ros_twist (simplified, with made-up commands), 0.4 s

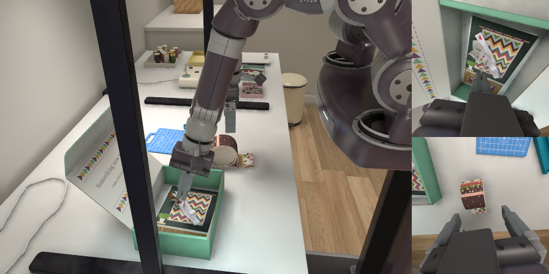R 381 -106 881, -2 0 -100, 13 -99 0, 94. L 475 155 814, 26 19 -95, -97 3 -26, 2. Camera 318 764 1362, 13 -84 -53, -99 -14 -2

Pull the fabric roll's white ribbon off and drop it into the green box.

right_twist: {linear: {x: 0.002, y: 0.000, z: 0.001}, angular: {x: 0.00, y: 0.00, z: 0.00}}
right_gripper: {position: 0.094}
left_twist: {linear: {x: 0.001, y: 0.000, z: -0.001}, angular: {x: 0.00, y: 0.00, z: 0.00}}
left_gripper: {position: 0.042}
